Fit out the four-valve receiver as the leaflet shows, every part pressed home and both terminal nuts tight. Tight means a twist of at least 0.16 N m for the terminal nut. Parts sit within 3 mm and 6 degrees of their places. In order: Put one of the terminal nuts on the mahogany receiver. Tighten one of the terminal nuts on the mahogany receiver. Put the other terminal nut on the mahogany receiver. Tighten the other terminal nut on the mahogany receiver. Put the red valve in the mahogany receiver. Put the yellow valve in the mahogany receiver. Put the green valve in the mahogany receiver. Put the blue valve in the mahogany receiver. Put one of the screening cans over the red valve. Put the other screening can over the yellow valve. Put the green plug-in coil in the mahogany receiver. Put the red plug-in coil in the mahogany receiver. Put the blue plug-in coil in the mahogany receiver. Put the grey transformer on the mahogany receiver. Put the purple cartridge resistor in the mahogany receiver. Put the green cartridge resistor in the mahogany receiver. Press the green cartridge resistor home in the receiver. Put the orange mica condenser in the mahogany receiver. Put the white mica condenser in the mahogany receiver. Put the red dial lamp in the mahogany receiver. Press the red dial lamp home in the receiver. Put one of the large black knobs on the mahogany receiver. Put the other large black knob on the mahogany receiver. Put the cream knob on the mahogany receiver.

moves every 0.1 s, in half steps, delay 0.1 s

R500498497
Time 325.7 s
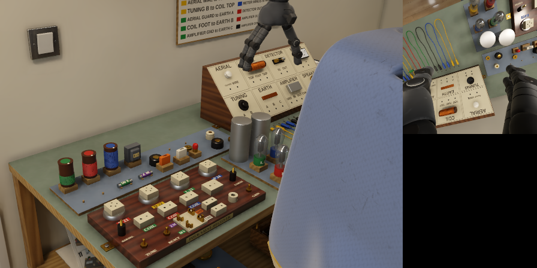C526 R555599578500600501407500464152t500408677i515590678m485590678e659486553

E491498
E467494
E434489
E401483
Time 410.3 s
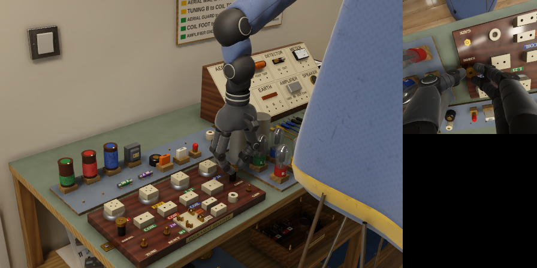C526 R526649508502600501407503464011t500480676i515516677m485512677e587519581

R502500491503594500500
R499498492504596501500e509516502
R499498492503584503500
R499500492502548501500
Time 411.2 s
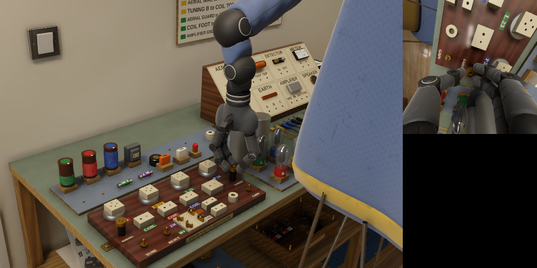C526 R526649508502600502416501554011t500481676i515516677m485513678e589524581

hold
hold
R500498497
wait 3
Rt500506498i500496499m500496499
R500498494t500501500i500499500m500499500
R498500493t500499500i500501500m500501500
Rt500497500i500502500m500502500
Rt500496500i500504500m500504500
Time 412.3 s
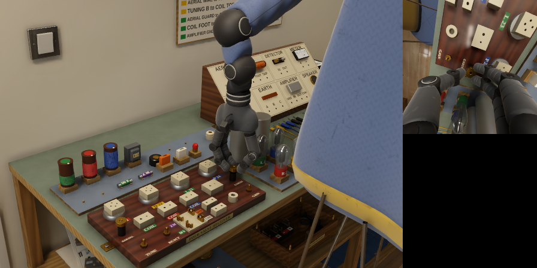C526 R526649508502600502415501553012t500480677i515517677m485513678e589524581

hold
Rt500499500i500501500
hold
Rm500501499
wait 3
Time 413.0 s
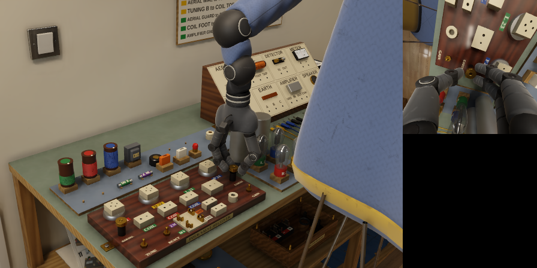C526 R526650507502600502415501553020t500476677i515520677m485518677e588524581

R500498497498484499500m500499501
R501498498498448499500
R501500498497418500500m500499500e506490502
R501500498497406500500
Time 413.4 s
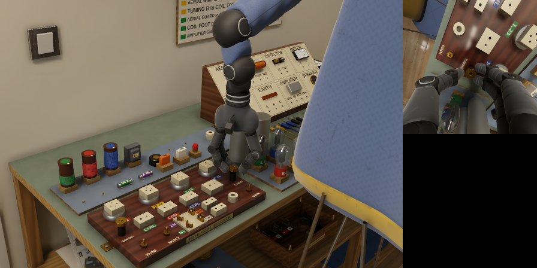C526 R526650508502600501405502530020t500476677i515520677m485518678e588524581

R500500500498404499500
R500498500498404499500e497486500
R500500500498404499500
R499500502497402500500m500499500e500482500
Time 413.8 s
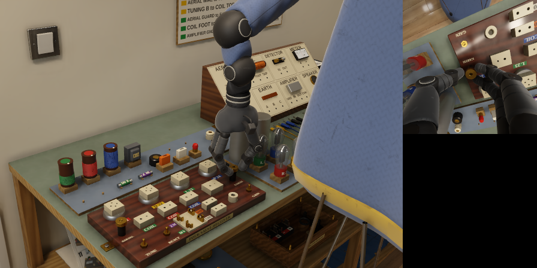C526 R526650508502600501409503459020t500476677i515520677m485518678e587521581

R498500499496404499500
R498498499498404499500
R497498500498404499500e494484500
R496496499497404500500
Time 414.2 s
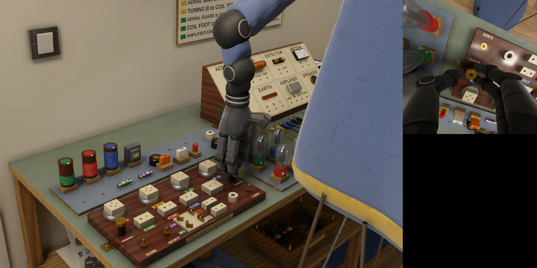C526 R526651509502600501459502409020t500476677i515520677m485518678e586518581

R497496497497404500500
R498498496498404499500i500498499e490480499
R497498497498404499500
R495498496498404499500m500500499
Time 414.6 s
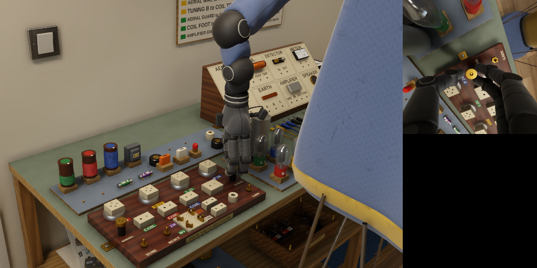C526 R525651509502600501530501405020t500476677i515520677m485517678e583514580

R497498495498402499500
R498498496497402500500
R498498496497404500500e491476498
R498496496498404499500i500497499
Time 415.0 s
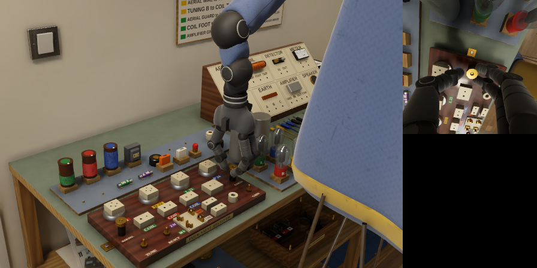C526 R524651508502600501586499449020t500476677i515521677m485517677e581511580

R498496493498404499500
R500498494498404499500i500496499m500500501e491482498
R500498494497404500500
R500498494497404500500
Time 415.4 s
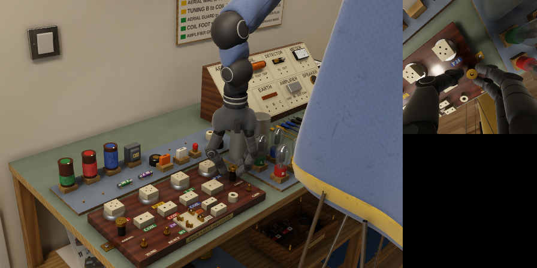C526 R524650507502600502598497519021t500476677i515521677m485519678e576506578

R502498494497404497500m500498500e494480498
R500496494497404497500i500496499
R500498494497404500500i500496499m500498499
R501496496497404500500e497482497
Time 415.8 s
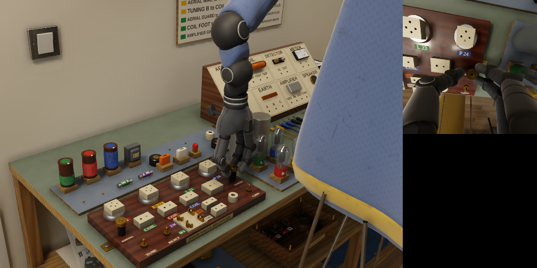C526 R525651507503600501561497579021t500476677i515520677m485519679e573502577

R504498495497404500500i500496499m500497498
R502496494497402500500m500497499e490476494
R502496494497404497500m500497499
R501498496497404497500
